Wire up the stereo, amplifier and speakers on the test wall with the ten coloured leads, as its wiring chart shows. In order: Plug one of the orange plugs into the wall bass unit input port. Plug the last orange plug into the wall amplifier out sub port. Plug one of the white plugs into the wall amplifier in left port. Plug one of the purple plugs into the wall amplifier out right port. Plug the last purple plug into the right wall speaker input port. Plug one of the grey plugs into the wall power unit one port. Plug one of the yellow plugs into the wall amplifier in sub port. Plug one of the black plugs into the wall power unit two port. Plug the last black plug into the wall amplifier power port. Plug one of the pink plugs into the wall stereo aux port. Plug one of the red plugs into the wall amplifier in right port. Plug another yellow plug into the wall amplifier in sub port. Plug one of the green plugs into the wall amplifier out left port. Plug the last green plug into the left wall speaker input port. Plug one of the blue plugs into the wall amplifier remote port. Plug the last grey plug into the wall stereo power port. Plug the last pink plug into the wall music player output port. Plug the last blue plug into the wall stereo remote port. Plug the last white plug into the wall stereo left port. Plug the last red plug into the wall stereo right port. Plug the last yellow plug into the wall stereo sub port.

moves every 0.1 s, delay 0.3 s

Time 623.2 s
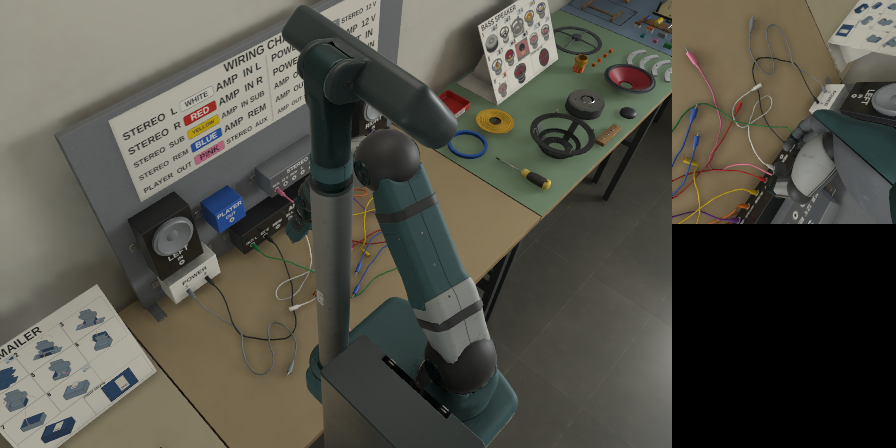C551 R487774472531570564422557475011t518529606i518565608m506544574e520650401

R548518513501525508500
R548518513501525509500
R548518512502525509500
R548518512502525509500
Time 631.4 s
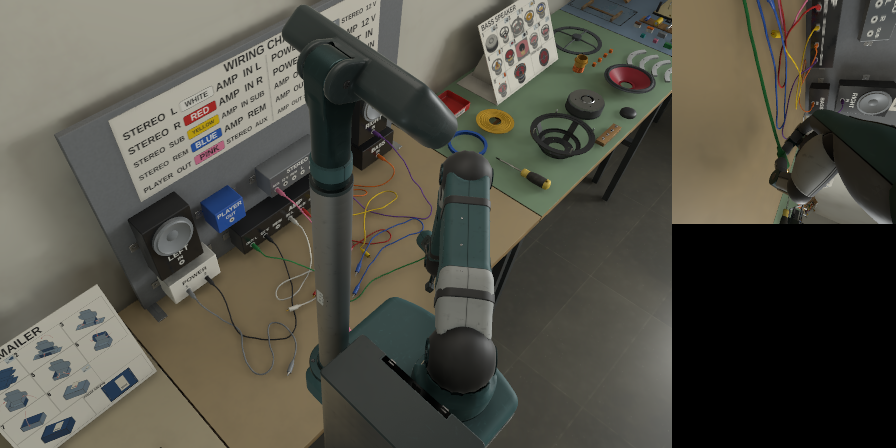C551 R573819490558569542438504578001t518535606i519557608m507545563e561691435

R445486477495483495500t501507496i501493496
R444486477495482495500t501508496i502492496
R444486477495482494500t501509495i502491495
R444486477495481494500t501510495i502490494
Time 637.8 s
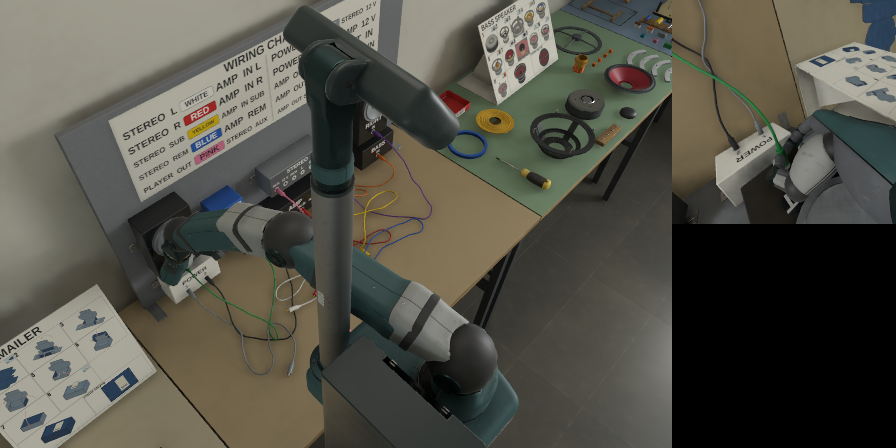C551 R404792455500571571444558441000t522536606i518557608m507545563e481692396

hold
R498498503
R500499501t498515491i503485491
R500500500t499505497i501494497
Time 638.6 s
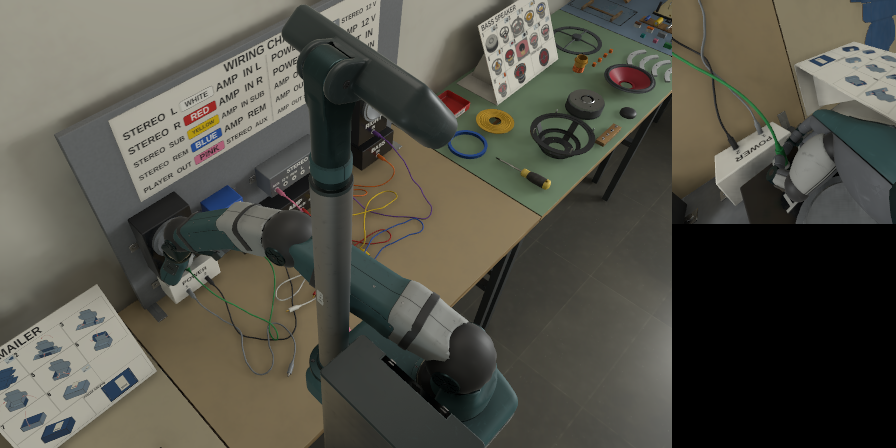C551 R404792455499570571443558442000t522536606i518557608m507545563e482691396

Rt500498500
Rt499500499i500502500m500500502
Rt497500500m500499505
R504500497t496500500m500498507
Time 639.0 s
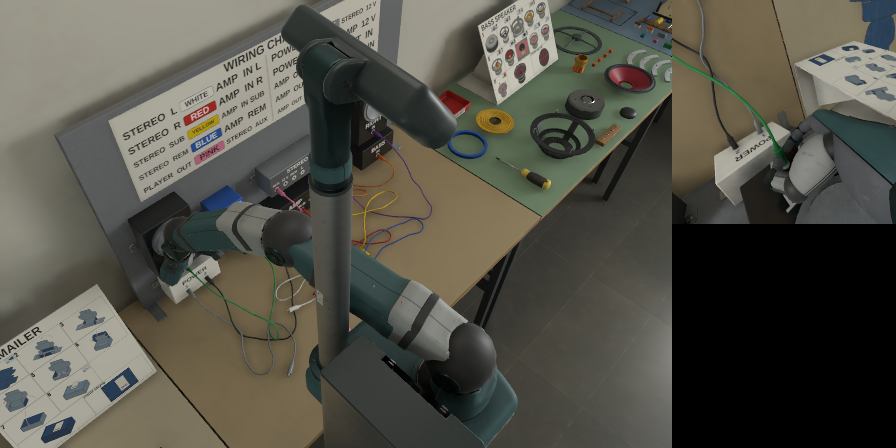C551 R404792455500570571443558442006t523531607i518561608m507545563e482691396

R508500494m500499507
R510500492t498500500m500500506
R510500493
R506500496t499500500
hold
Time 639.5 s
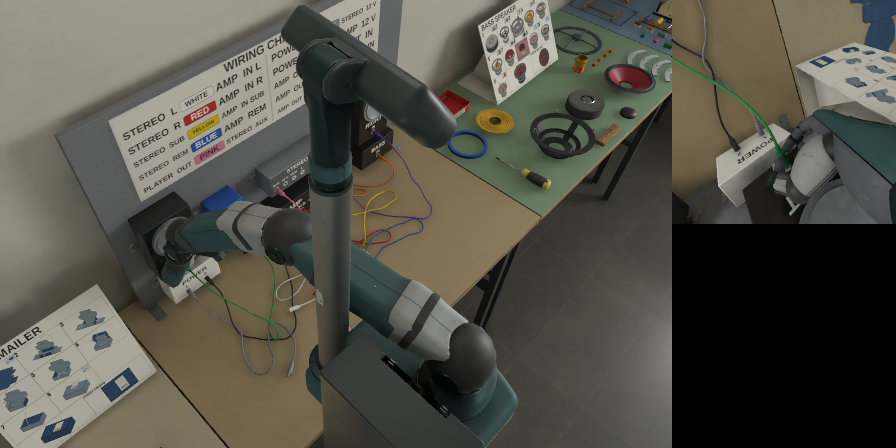C551 R406792454499570571443558442006t519532606i518563608m507543570e482689396

Rm500500501
Rt499505500i500495500
Rt500505500
Rt500504500i500495500
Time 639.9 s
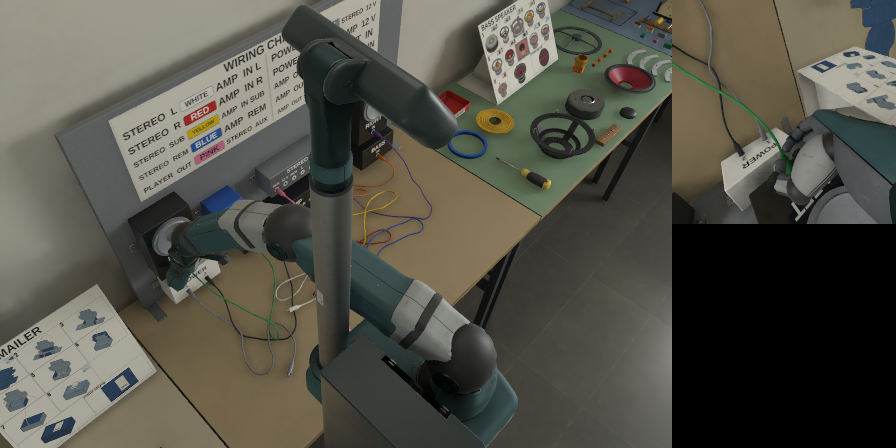C551 R408792452499571571443558442006t518532606i518563608m507544574e483686395

Ri500495500
Rt500497500i500499500
Rt501504497i502494496m500500498
Rt501509494i502490493m500500497
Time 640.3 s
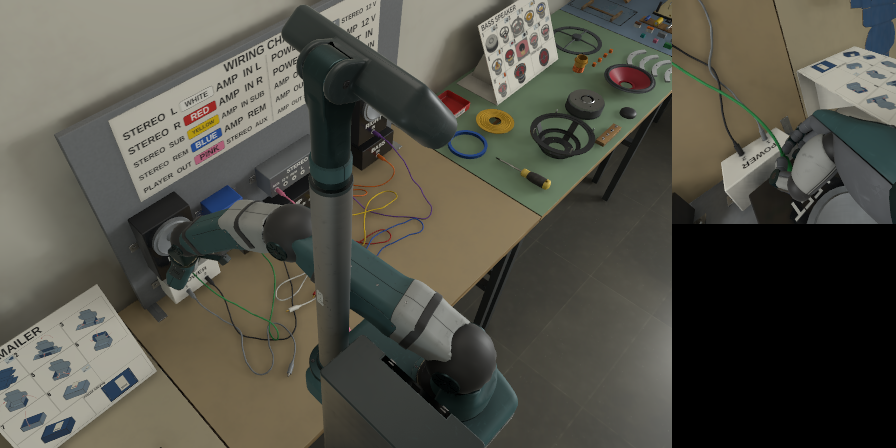C551 R408793452499571571443558442000t518536607i518558608m507543574e483686395

Rt501511493i502489492m500500497
Rt501509496i502491496m500500497
R499499501m500500497
R497499503t500508496m500500497
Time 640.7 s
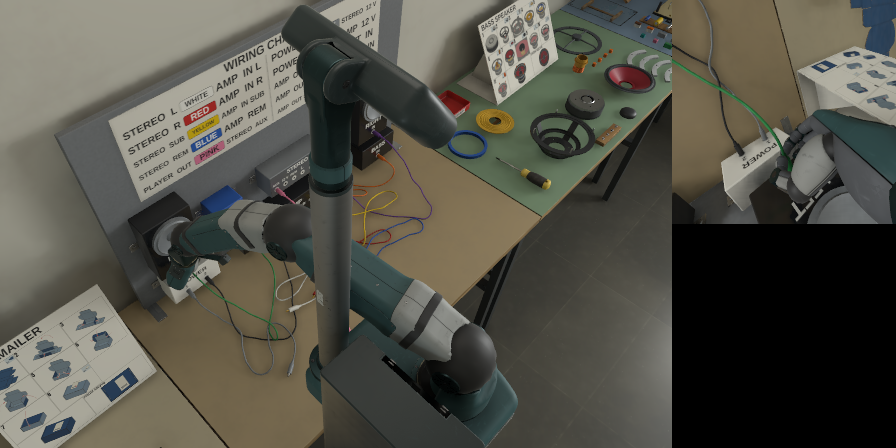C551 R408793452500571571443558442000t518537605i519554606m507544572e483686395

R496500504t500510495i498491495m500500497
R495500504t500512494i498489494m500500497
R495500505t500513493i499487492m500500497
R494499505t501515492i502485490m500500497
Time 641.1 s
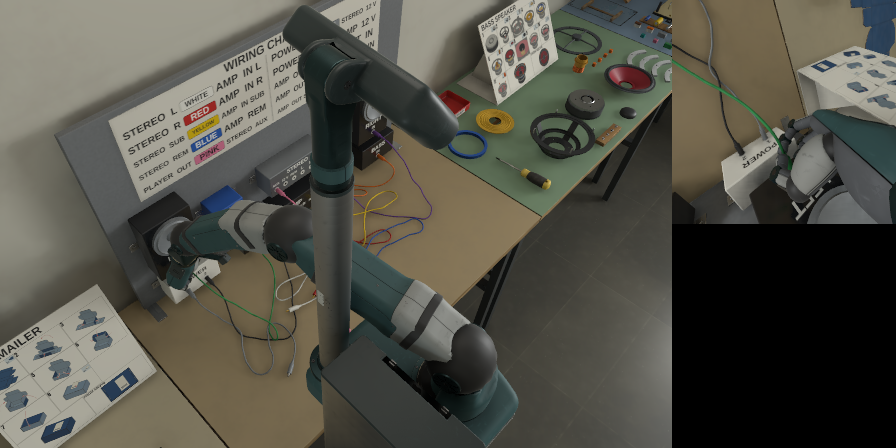C551 R408793452500571571443558442000t520538604i523553606m507544568e483686396

R493498505t501517491i503483489
R492496504t501517491m500501498
R492495505
R492494506m500501499
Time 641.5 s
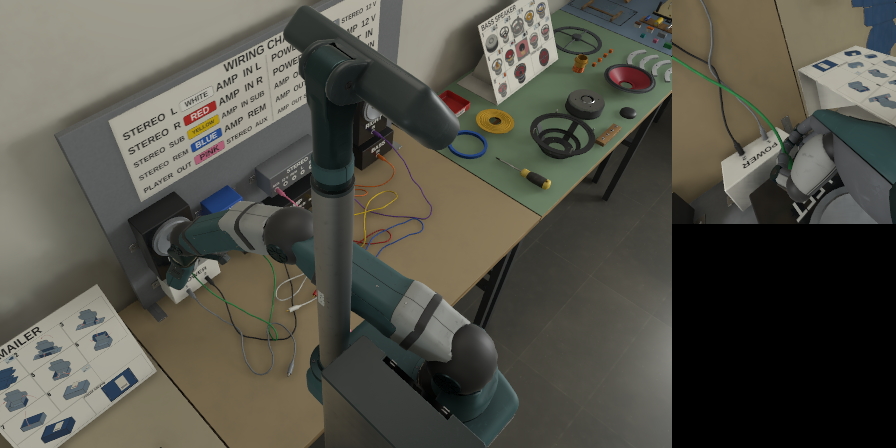C551 R408793453500571571443558442000t519539603i520553606m507544565e482688396

R492494508
R493494509
R493495509
R493497509
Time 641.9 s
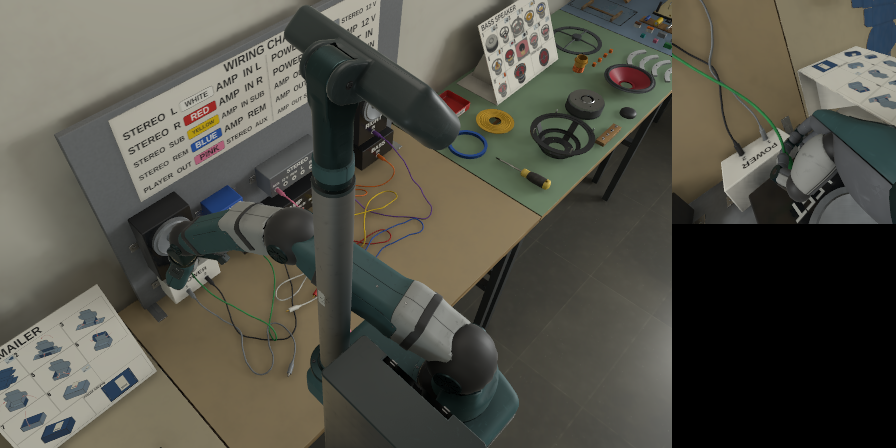C551 R408793453500571571444558441000t519539604i520552606m507545563e482688396

R492496508
R491496506
hold
R494496505
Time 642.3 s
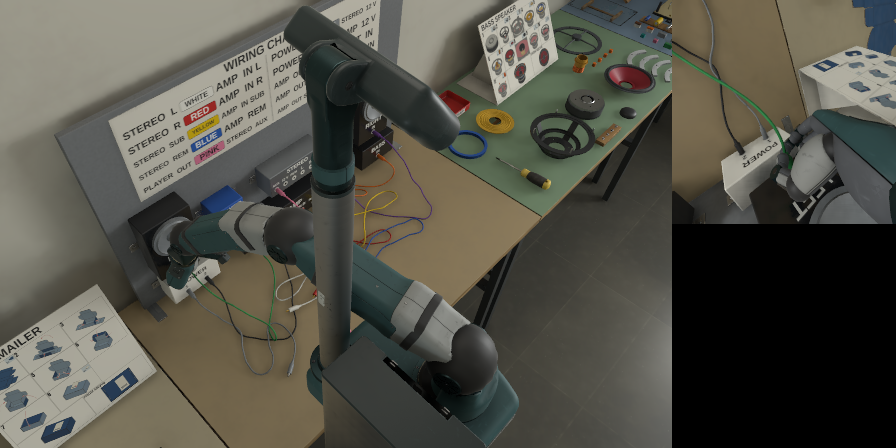C551 R408793453500570571444559441000t519540604i520552605m507545563e482688396

hold
hold
R497497502t500515492i502487493
R500498499t500513493i502488494
R501499499t500512494i502489495
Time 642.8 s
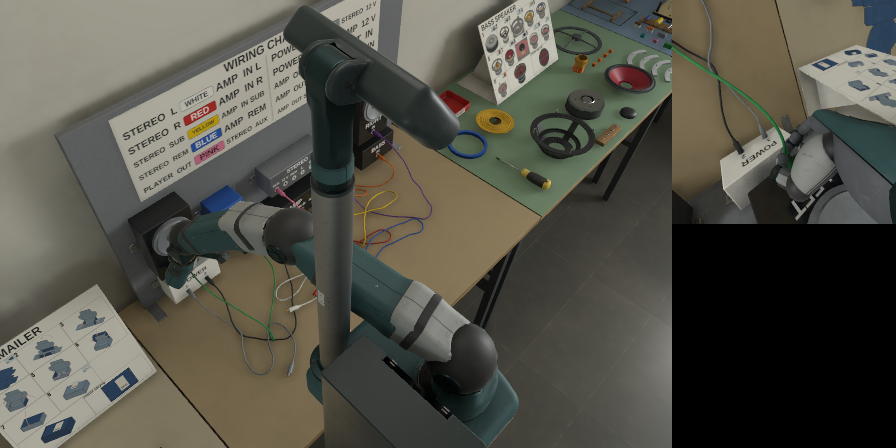C551 R407793453500571571444558442000t520539604i520551605m507545563e482688396

R501498499
R500498499i502489494
Rt501510494i502491495
R499499500t500506496i501496497m500500502
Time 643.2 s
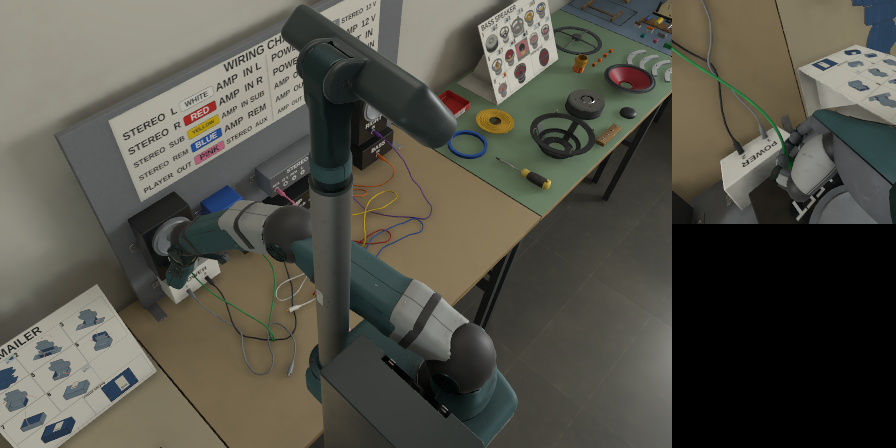C551 R408793453499570571443558442000t519539605i519552606m507545563e483687396

Rt499497500i499505500m500499507
Rt499491501i498512501m500499506
Rt499490502i498513501m499499508
Rt499491502i499510501
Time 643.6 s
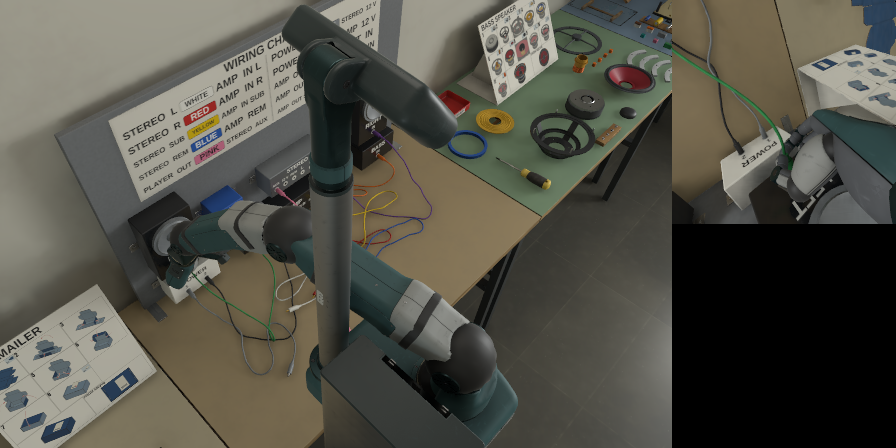C551 R408793453500571571443558442000t518538605i519552607m507545564e483687396

Rt500497500i500503500
Rt500500499m500500502
R501499499
R501496496500499500500
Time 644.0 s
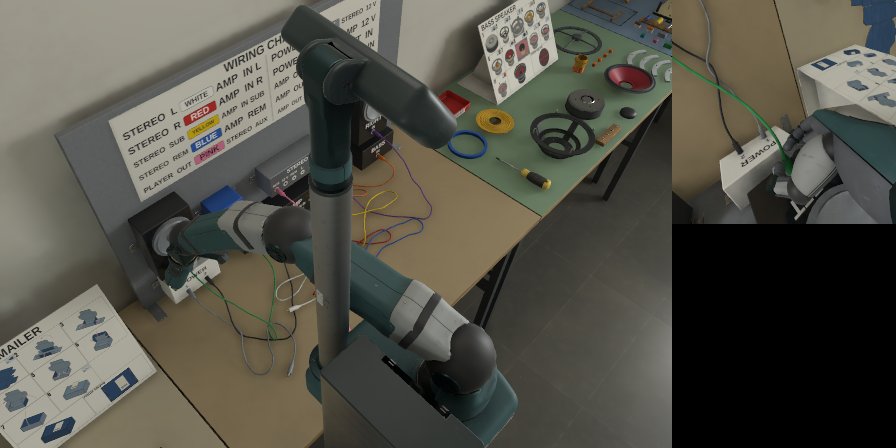C551 R407793453499570571443558442012t517528607i518566608m506543573e482687396

R500492492
R500489489500499500500
R501487487500498500500
R501487487
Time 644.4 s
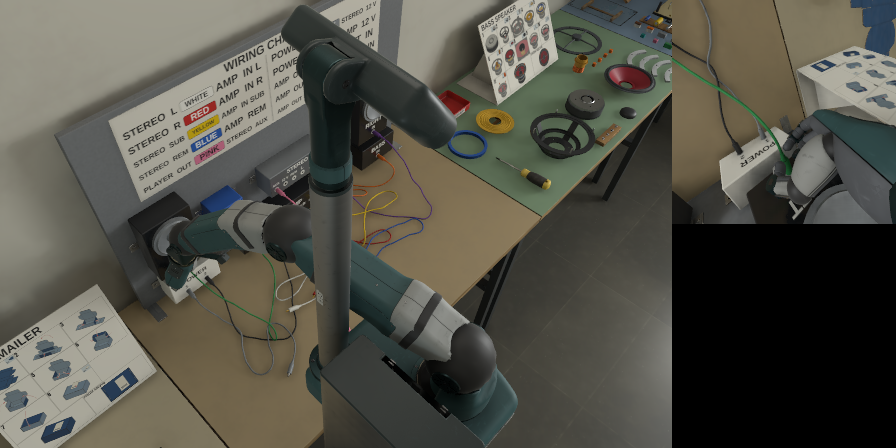C551 R407792452499570571444558441011t518529606i518566608m506543574e483686395

R500489489500499500500
R500494494500499499500
R500498498
hold
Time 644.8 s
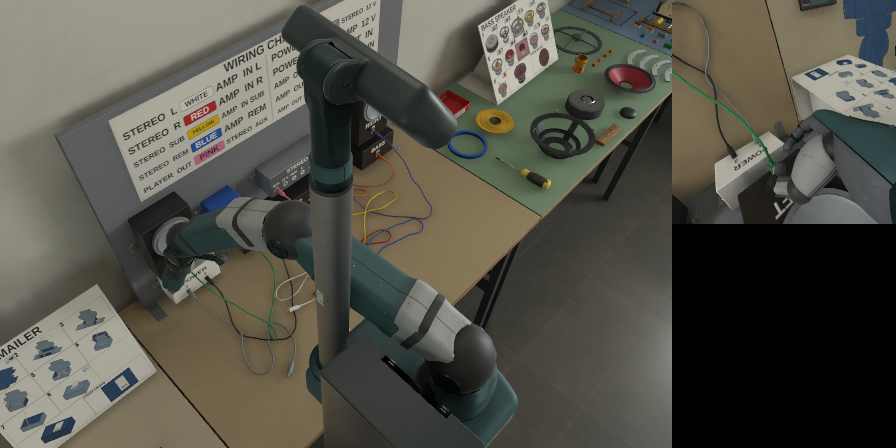C551 R407787447497570571445558440011t518529606i518566608m506543574e484680392

R500500500500500500500
R502499500
R511496502500501500500
R522493505500503500500
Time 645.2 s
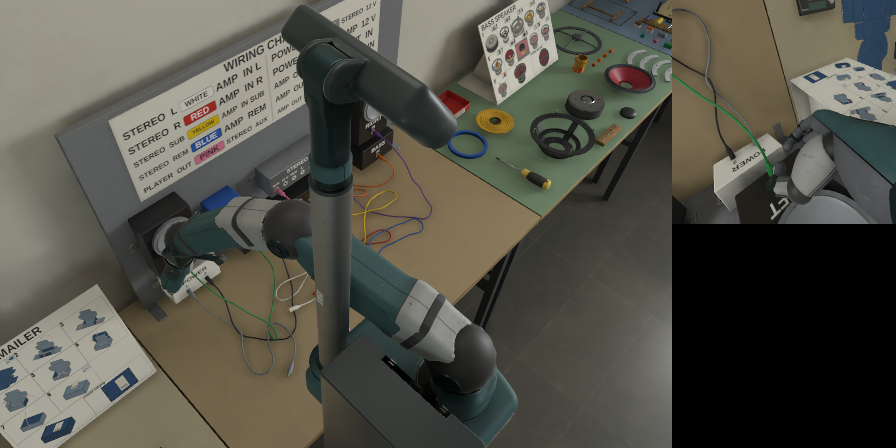C551 R407786446497571571446558440011t518529606i518566608m506543574e484679392

R531490507500504500500
R538488509500505500500
R544486510500506500500
R549485512500507500500
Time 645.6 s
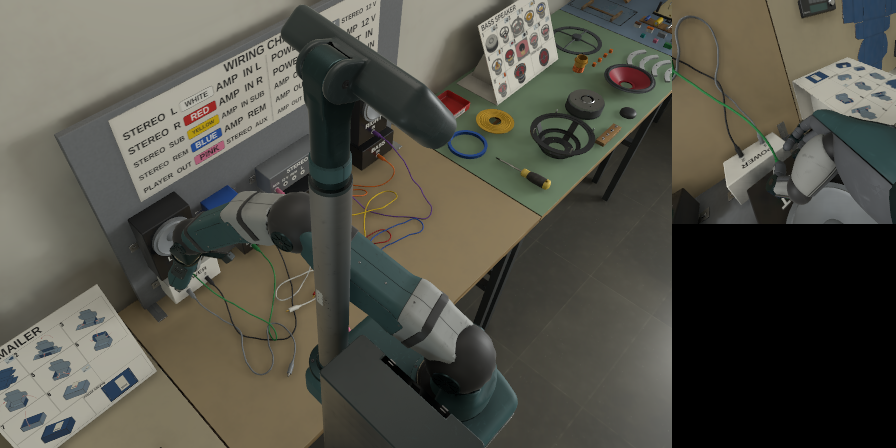C551 R414784447499570571444558441011t518529606i518566608m506543574e486675392

R549485512500507499500
R547486512499507499500
R542488511500507499500
R537490510500506500500
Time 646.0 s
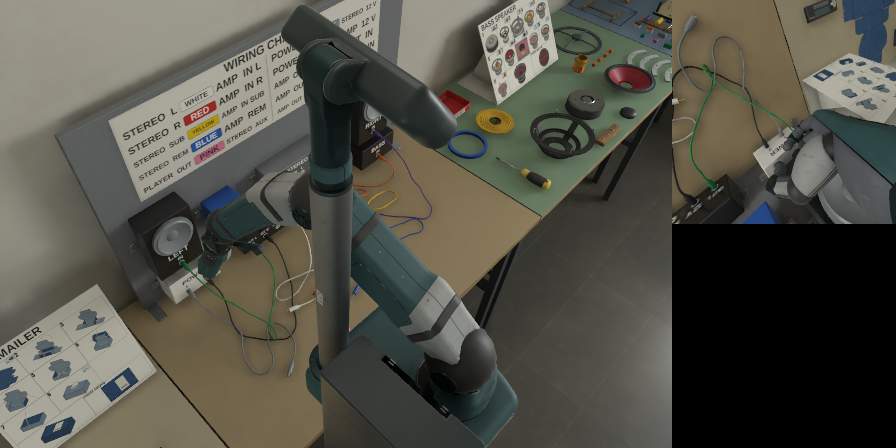C551 R433778451505570571438558447011t518529606i518566608m506543574e496663393

R532491509500506500500
R526492507500505499500
R516495505
hold
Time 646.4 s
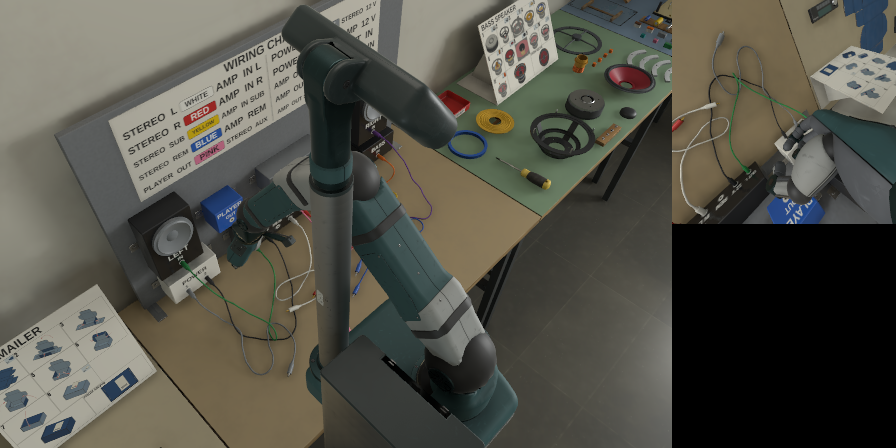C551 R451773455511570570434558453011t518529606i518566608m506543574e505654393

hold
hold
hold
R500500500500500500500
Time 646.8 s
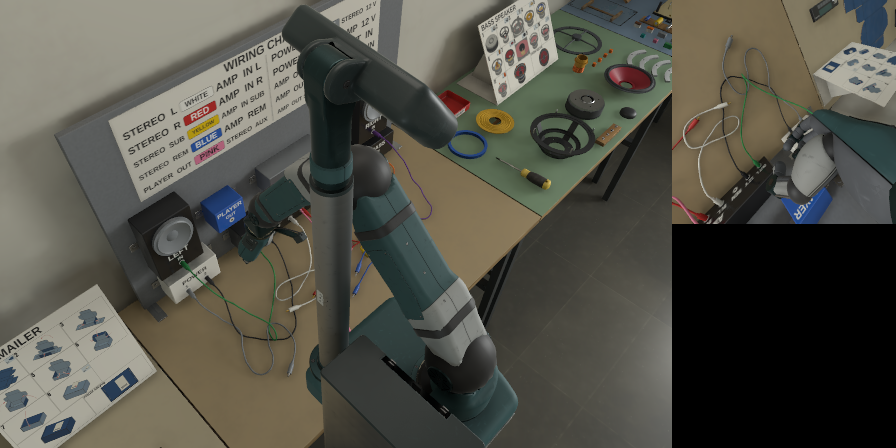C551 R456771456514570570433558455011t518529606i518566608m506543574e509651393

R500500500 B502500500
B508500500
B517500501
B526500501
B533500501
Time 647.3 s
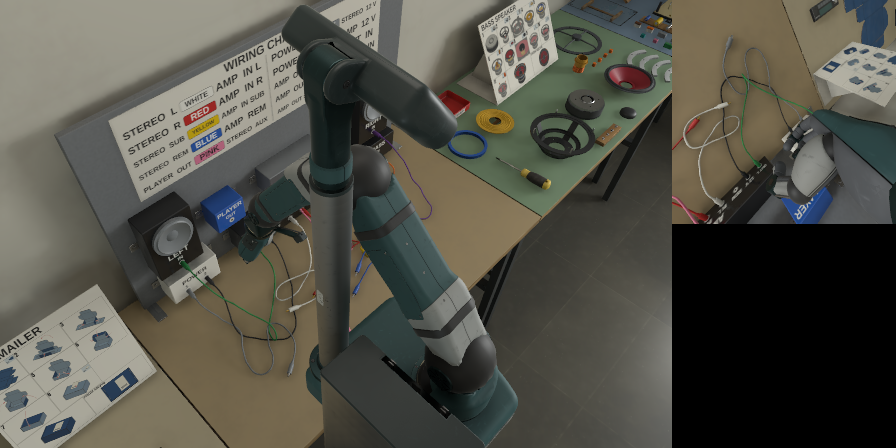C551 R457771457514570570433558455011t518529606i518566608m506543574e509651394

B541500501
B548500501
B554500501
B560500502
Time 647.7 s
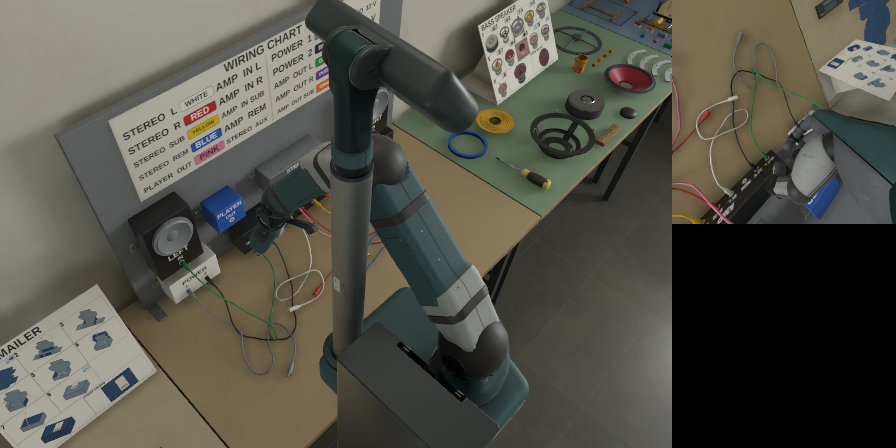C551 R464771464514570570433558454011t518529606i518566608m506543574e517651401

B564500502
B566500502
B568500502
B570500502
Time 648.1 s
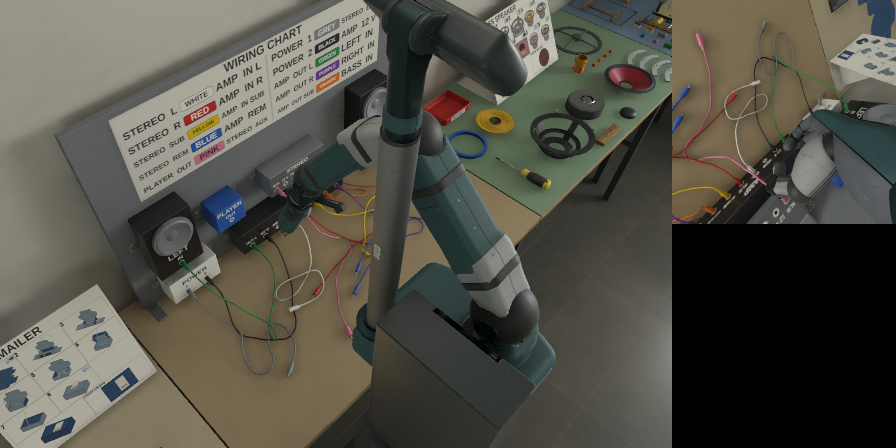C551 R480771480514570570433558454011t518529606i518566608m506543574e533651417

B569500502
B567500502
B565500502
B561500502
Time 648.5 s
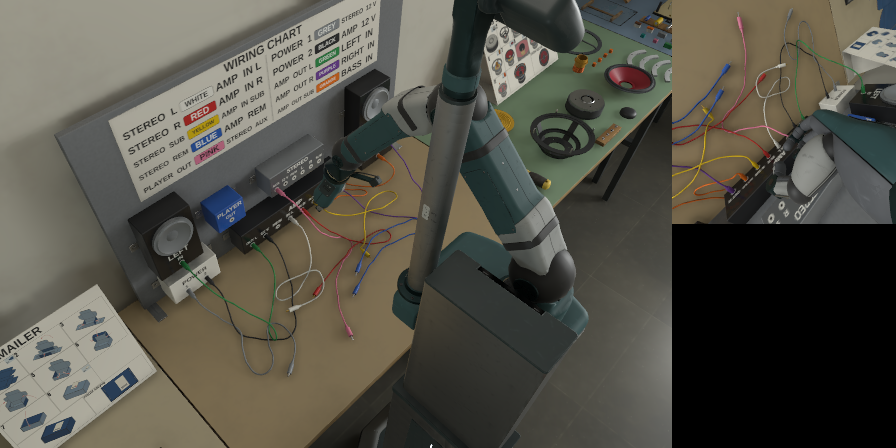C551 R501771501513570570433558454011t518529606i518566608m506543574e554651438

B557500502
B551500502
B544500502
B537500501
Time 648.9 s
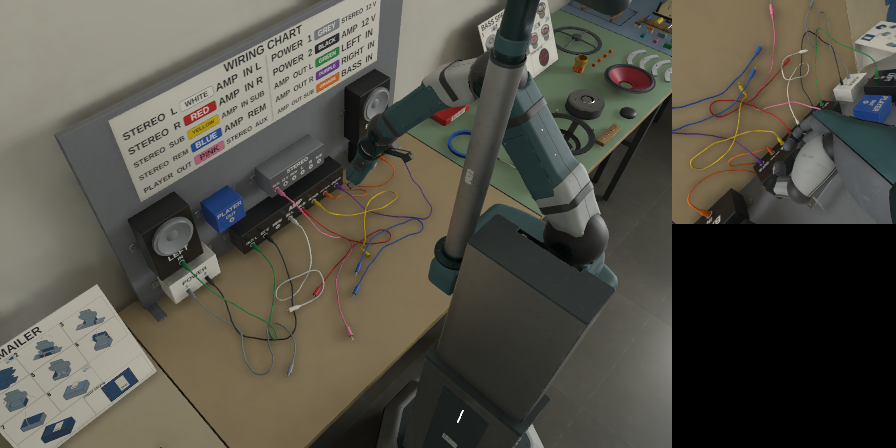C551 R521771520513571570433558453011t518529606i518566608m506543574e574651458

B529500501
B520500500
B511500500
B504500502
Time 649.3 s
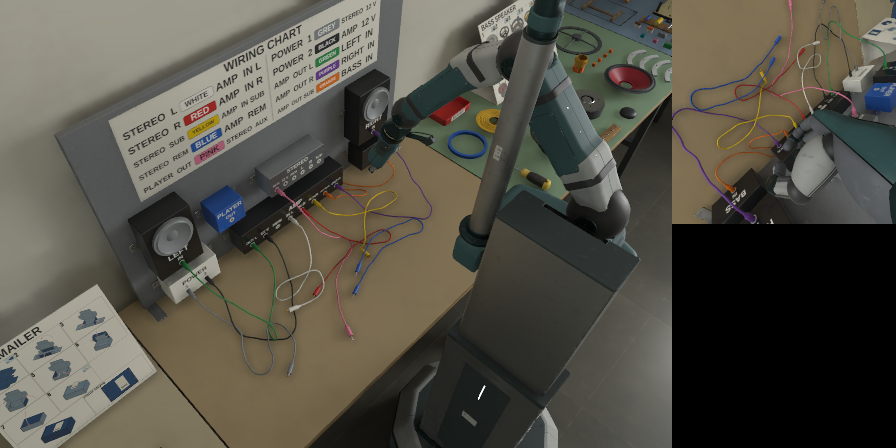C551 R534771534513571570434558453011t518529606i518566608m506543574e588651472

B500500512
B499500528
R500500499 B500500543
R499500499 B500500555
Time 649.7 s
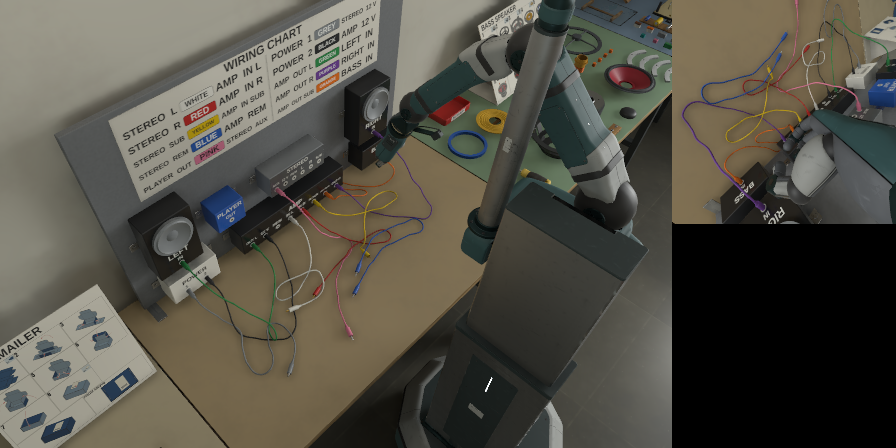C551 R538771538512571570434558453011t518529606i518566608m506543574e592651476

B500500564
R500499499 B500500568
B500500568
B500500562
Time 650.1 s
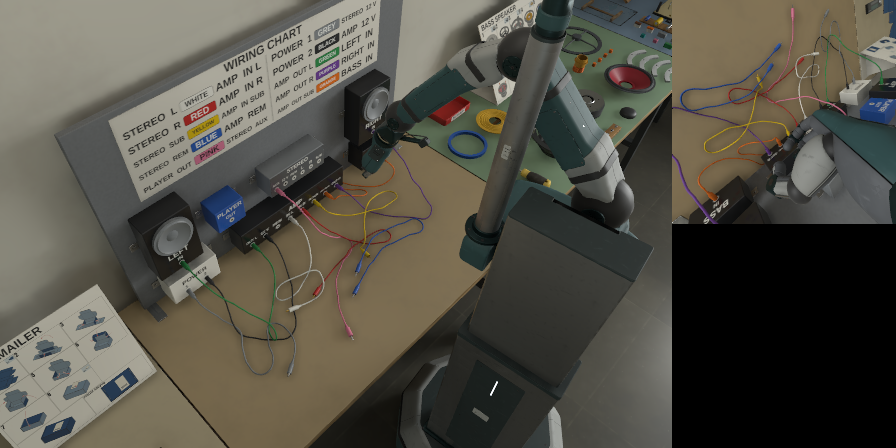C551 R525771526504571571440558445011t518529606i518566608m506543574e586651472

B500500553
B500500540
B500500525
R501500501 B500500510
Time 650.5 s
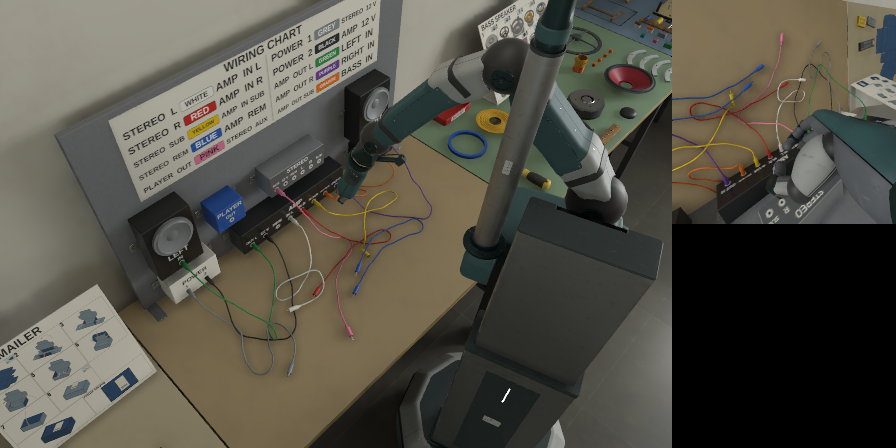C551 R506771504490571570452558434011t518529606i518566608m506543574e578651463

R501500502
hold
hold
R500500499
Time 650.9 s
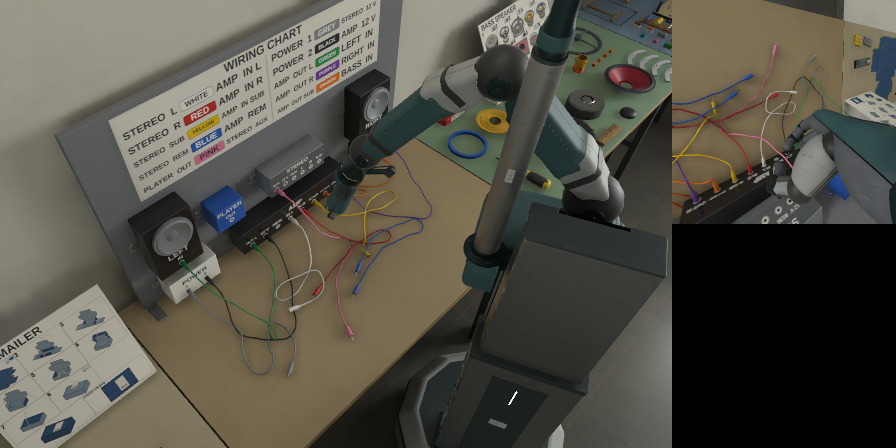C551 R500771494484570569458558431011t518529606i518566608m506543574e575651459

hold
hold
R502507499498505501500
R504514498496510502500
R506520498495514503500
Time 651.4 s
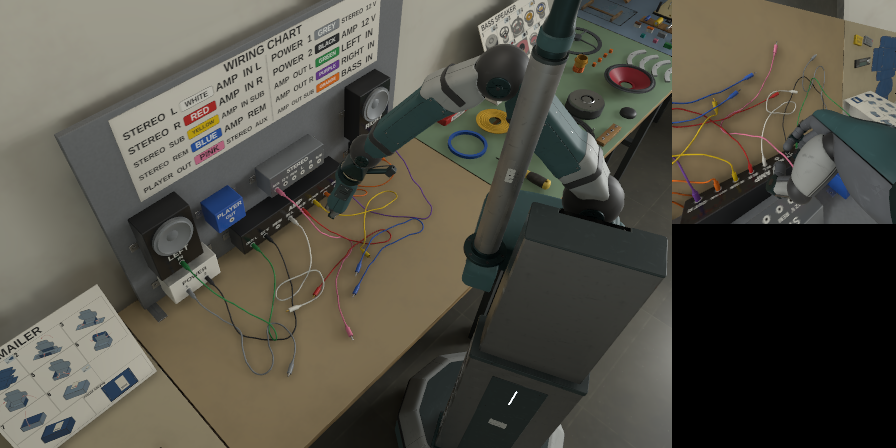C551 R501771494484570569458558431011t518529606i518566608m506543574e575651459

R507524497493517504500
R508529496492520505500
R509533495491523506500
R510534496490524507500
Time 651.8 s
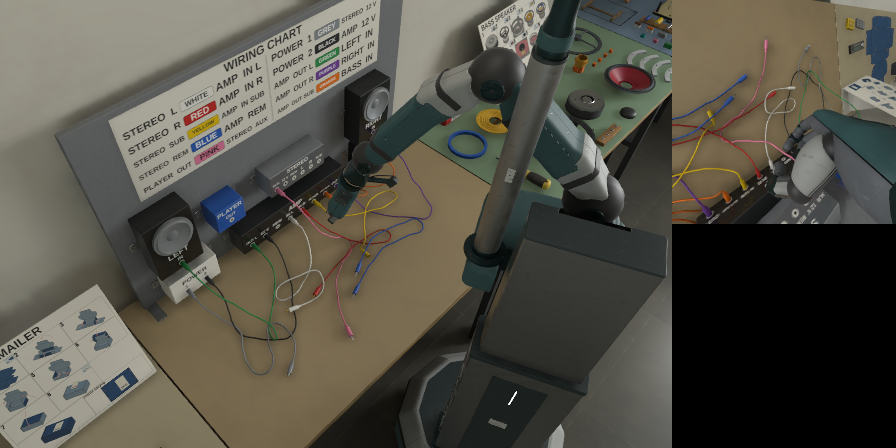C551 R503778493493574566445552435011t518529606i518566608m506543574e573653460

R511535496490525507500
R511535496489525507500
R510535496489525507500
R510533496490523506500
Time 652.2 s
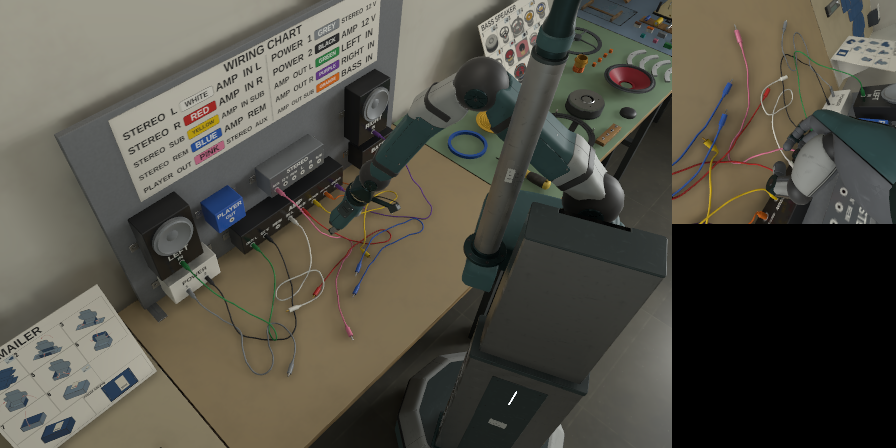C551 R507793492507583555420538453011t518529606i518566608m506543574e568660463

R510530496491521506500
R509527497491520506500
R508525497492518505500
R507522498493515505500
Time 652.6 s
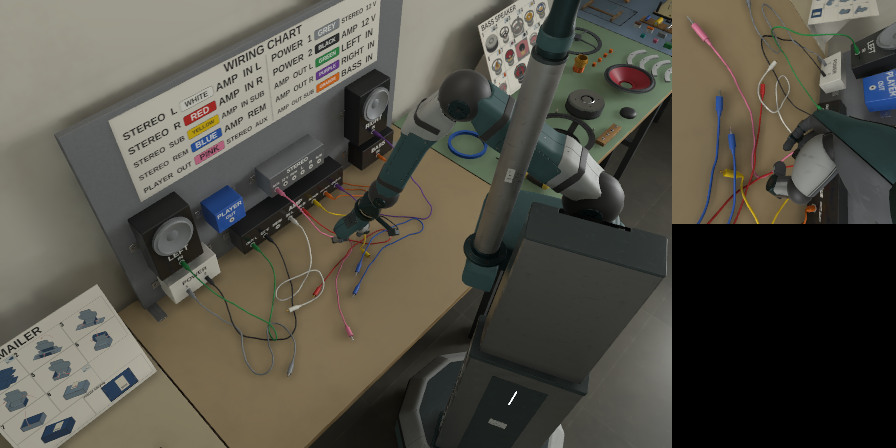C551 R512808489516592537405524481011t518529606i518566608m506543574e562669466

R507518499494513504500
R506515499495511503500
R504512498496508503500
R503508499498506502500
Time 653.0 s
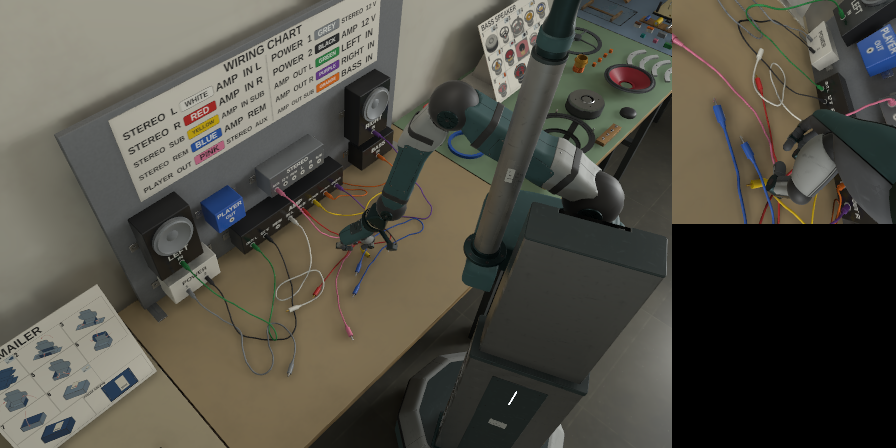C551 R516819488517596521401516504011t518529606i518566608m506543574e559677469

R503506499498504501500
R501503500
R500501500
hold
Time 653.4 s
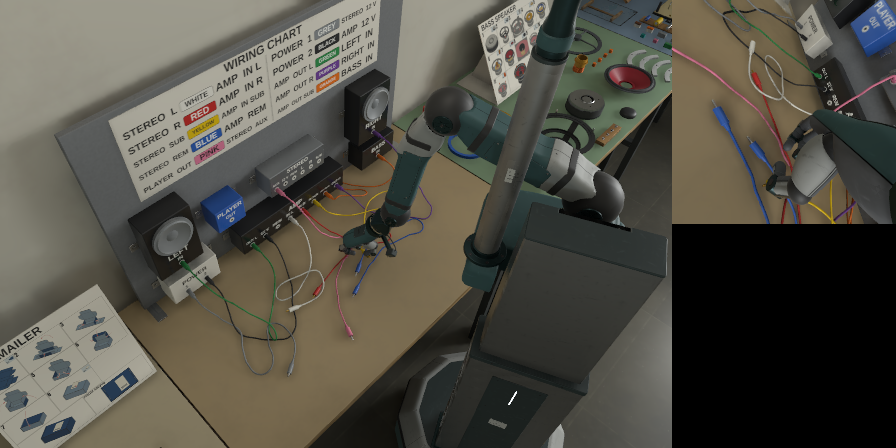C551 R517824487515598514402513515011t518529606i518566608m506543574e557682471

hold
R500508495499500501500
R499517491
R498519492
R499518495499501501500
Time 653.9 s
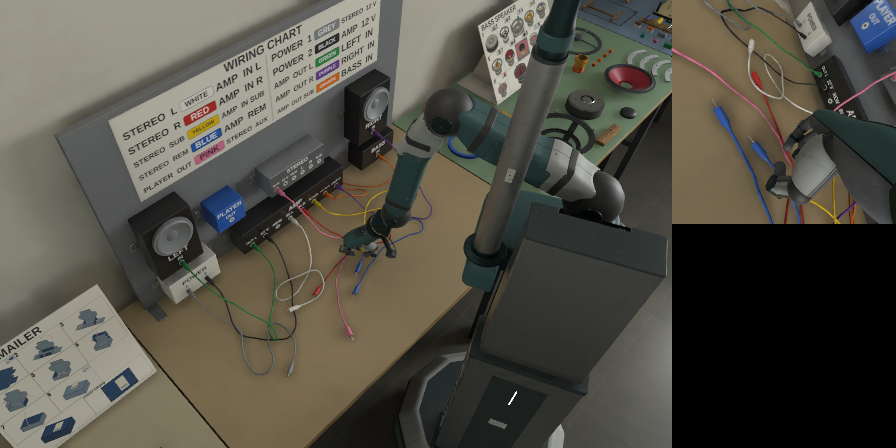C551 R517824487515598513402513516011t518529606i518566608m506543574e557683471

R500514497
R500510498500500500500t500505500i500495500
R500506499
Ri500496501
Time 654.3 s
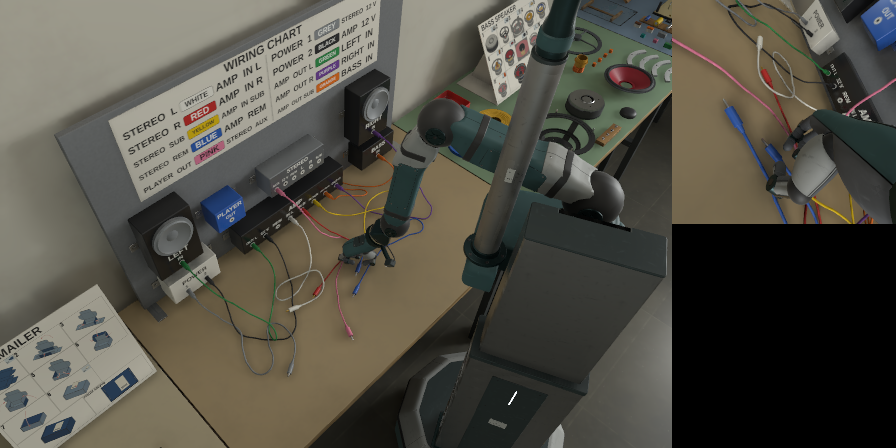C551 R517832484514598512402512516011t518529606i518566608m506543574e554690470

R502502500i500496501
Rt500501500i500496501
Rt500501500i500496501
Rt500499499i500501500
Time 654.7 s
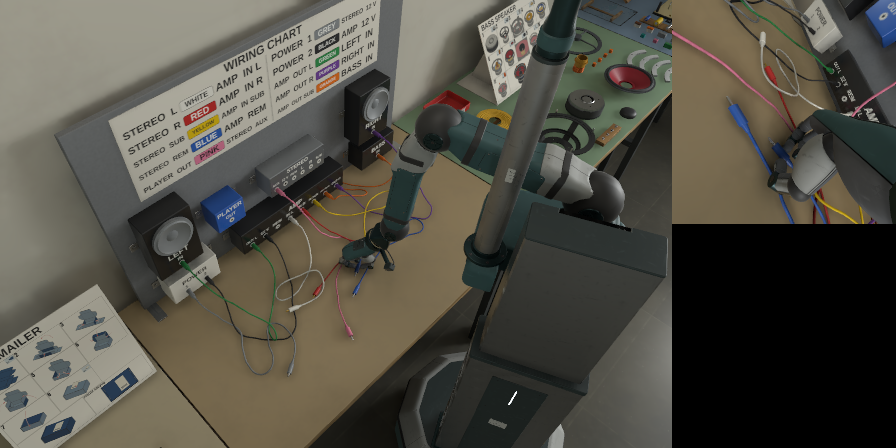C551 R516834484514598512402512516004t518533606i518561607m506543574e553692470

Rt500500499i500501500m500500498
R502502500499501499500t500502499i500499500m500500497
R501502500496507501500t500502500
R501502501493514503500t500501500m500500497
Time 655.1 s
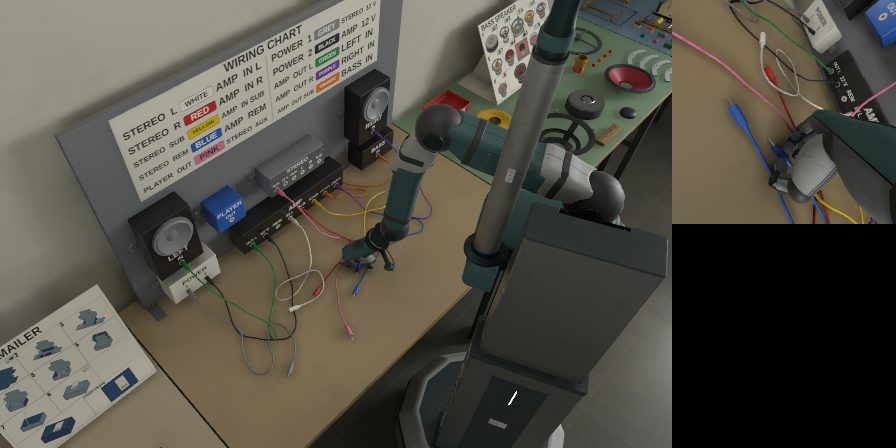C551 R516834484513598512402511516002t518533607i518558607m506543574e553692470

R502501501491516503500
R502501501491517504500
R502501501492517505500t500502499
R502501501492516505500
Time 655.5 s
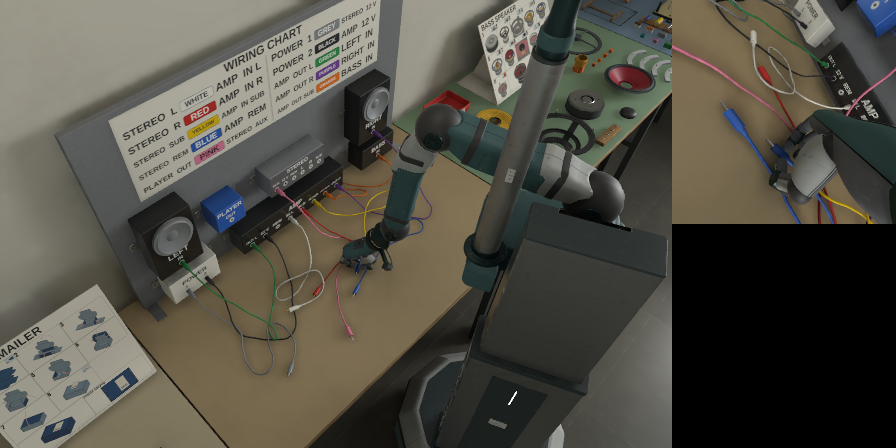C551 R516835483512599505404511526002t517534606i519558606m506543571e554693471

R501501501492516505500
R501501500492516506500
R501501500493515507500
R502501500494513507500
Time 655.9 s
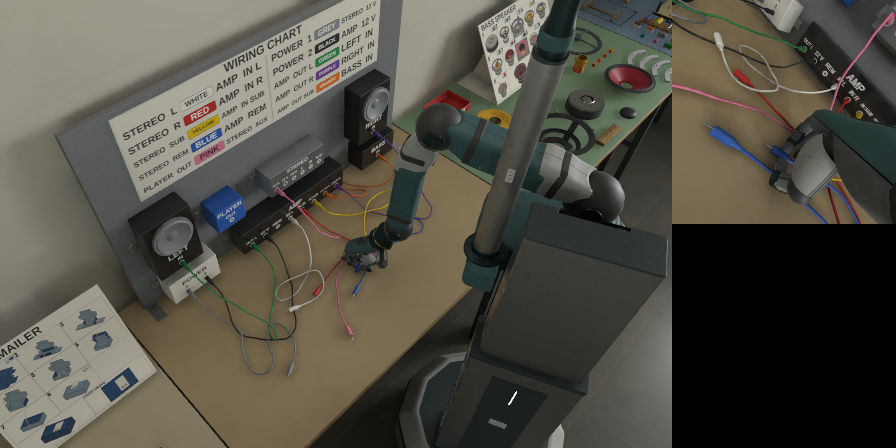C551 R517835483505599490413509548001t517534606i519558607m506543570e554693472

R501501500494513507500
R501501500494512507500
R501501500494512507500
R501501500495511508500
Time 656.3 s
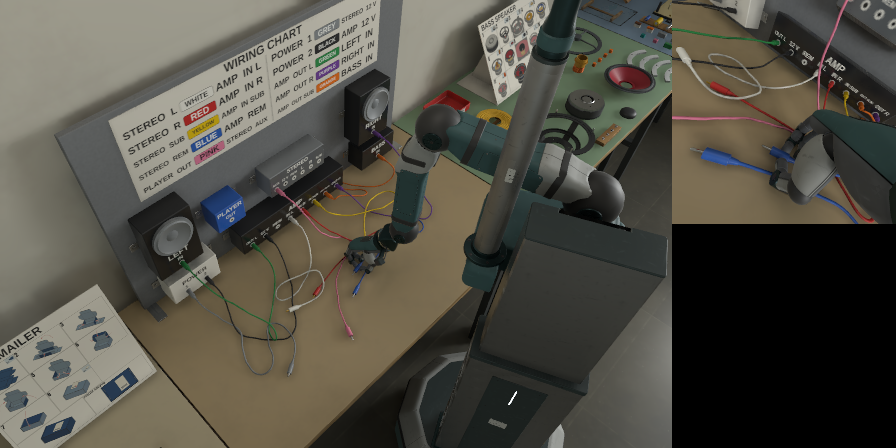C551 R516835482491598480424507565001t517534606i518558607m506543570e554695473

R501501500495510508500
R501501500495510508500t501501500i500498500
R501501500496509509500
R501501500496508509500
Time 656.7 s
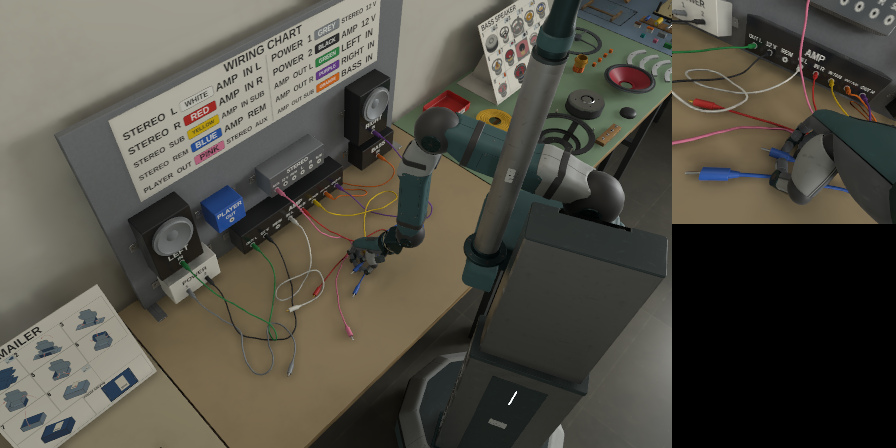C551 R516835482476594474436505577001t517534606i518558607m506543570e554697474

R501501500496508509500
R501501500496507509500
R501501500497506509500
R501501500497506509500
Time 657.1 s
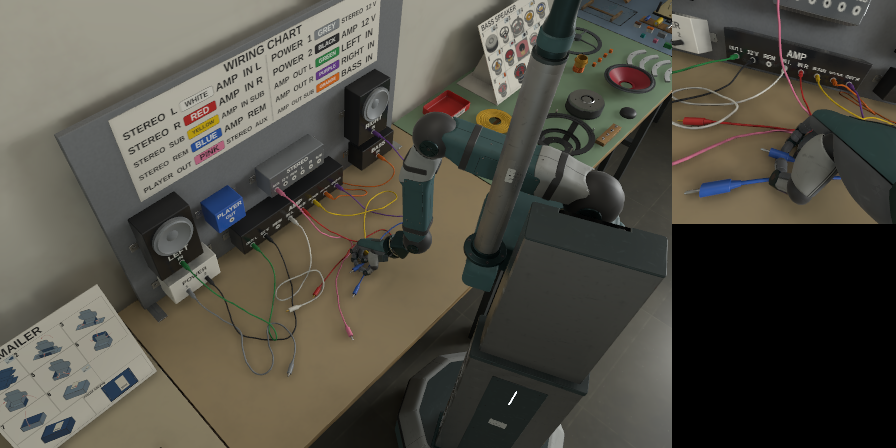C551 R516835482461588472447503585001t518534606i518557608m506543569e553701474

R500501500497506509500
R500501500497505509500
hold
hold
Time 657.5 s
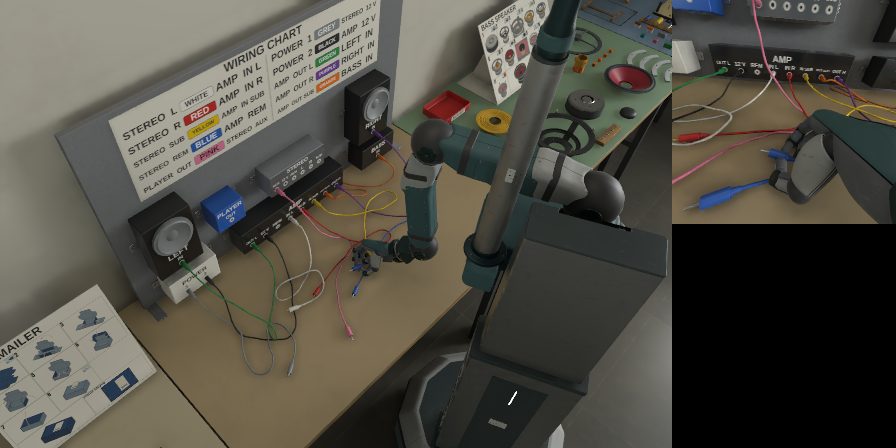C551 R515835482447580472455501589001t518534606i518557608m506543569e553706475

hold
hold
R500501500t500503499i501497499
Rt500506497i501494497m500501499
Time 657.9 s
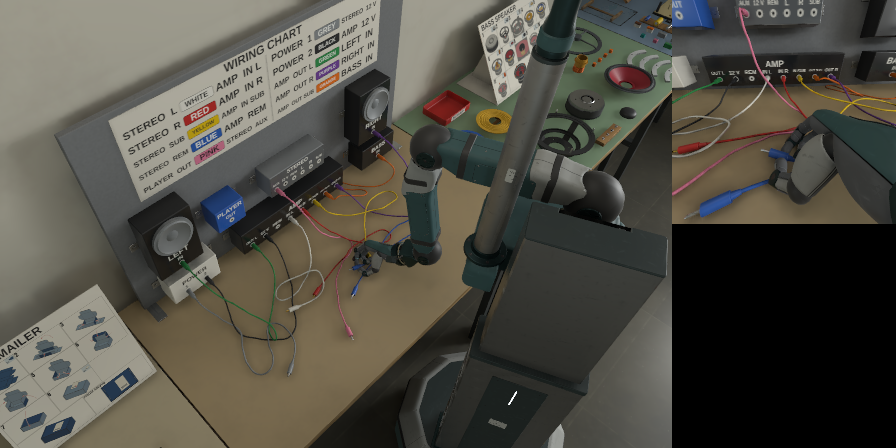C551 R515834482439575473459500591001t518534606i518557608m506543569e553710475

R500498500t501510495i502491495m500501498
R500495500t501512494i502489494m500500497
R500493500t501510496i502491496m500500497
R500490500t500506498i500495498m500500497
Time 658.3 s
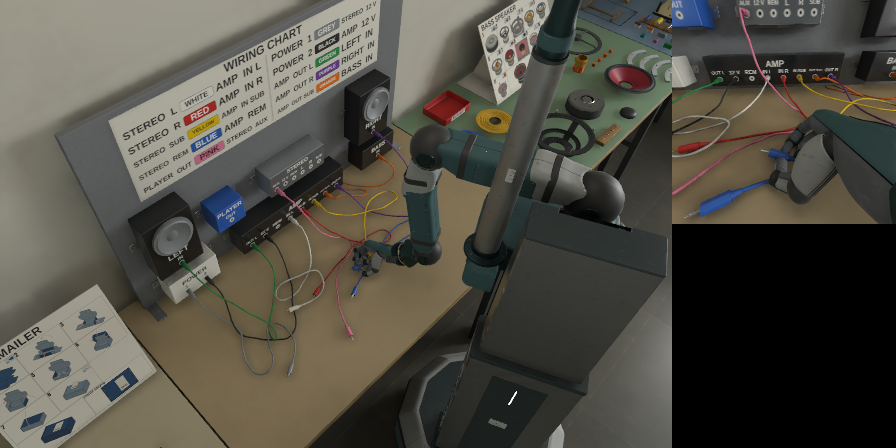C551 R515835482439575473459500591001t518534606i519557608m506543569e553710475

R500486500t501505498i500496498m500500497
R500484500t501505498m500501498
R500484500m500501498
R500485500
